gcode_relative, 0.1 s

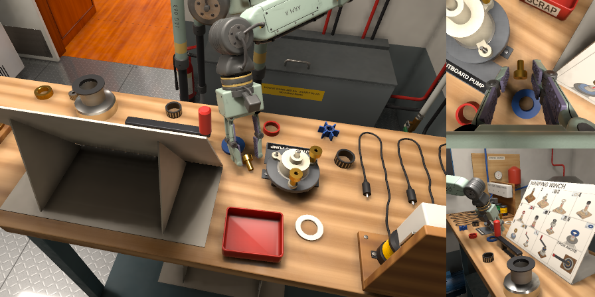R 626 164 34, 42 26 -87, 51 -86 0, 40. Base. Camera 1083 185 587, -63 -10 -77, -18 98 2

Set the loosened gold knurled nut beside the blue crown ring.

G91 G1 X-0.2 Y0.2 Z-1.0
